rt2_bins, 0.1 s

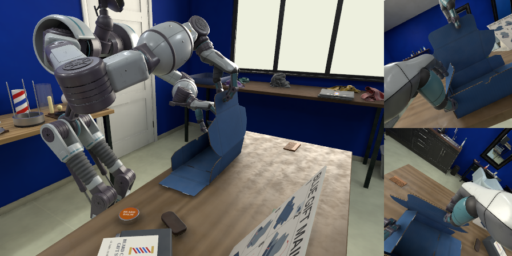R 712 -142 278, 1 0 -100, 96 -28 1, 0, tips 20 48 153, 28 66 155, 6 67 154. L 648 11 96, 49 -32 -81, -79 22 -57, 82, tips 21 -8 153, 29 -111 155, 6 -111 154. Base. Camera 853 -1024 461, -27 90 -33, 96 29 1

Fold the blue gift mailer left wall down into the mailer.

0 124 129 128 127 124 127 255 128 128 128 128 128 128 128 128 128 128 126 126 132 129 120 117 128 128 128 128 128 128 128 128 128 128 128 128
